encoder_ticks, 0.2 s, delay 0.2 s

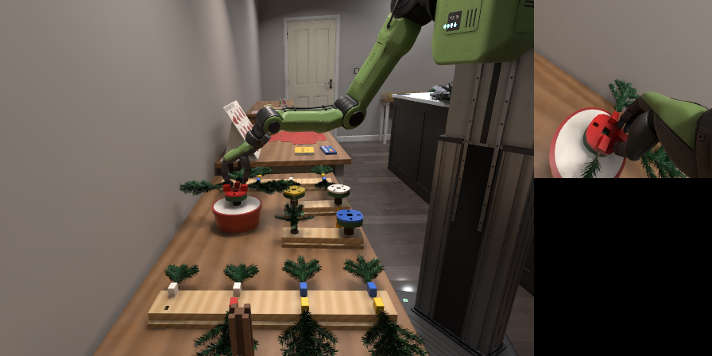R joints 14 23 80 -63 34, 557 -386 854, 2 -5 -100, 83 -56 4, 24, tips 15 27 124, 23 67 126, 6 66 126, -10 40 62. Torso joints 800. Base. Camera 879 449 1170, -43 -84 -32, -88 47 -5
2209,2309,2964,1336,2436,24,15,27,124,23,67,126,6,66,126,-10,40,62,800,0,0,2048

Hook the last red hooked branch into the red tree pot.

2209,2316,2999,1302,2439,24,15,27,124,24,66,126,6,66,126,-10,40,65,800,0,0,2048
